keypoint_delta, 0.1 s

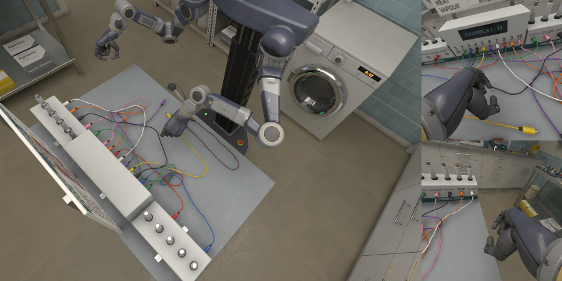R -393 851 857, 9 91 -41, -98 0 -21, 10, tips 17 29 107, 17 65 108, 7 44 74, -10 41 66, -21 39 60. L -103 904 534, -34 91 24, 45 -6 89, 10, tips 18 -29 106, 18 -65 108, 6 -43 74, -10 -40 66, -21 -40 59. Base. Camera 982, 9 88 47, 100 -10 0

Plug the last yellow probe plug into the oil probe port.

R500500500504500501495500499t499500500i500500500m500500500r500500500l500500500 L501500521508500504505498515t500500500i500500500m500500500r500500500l500500500 B500500500
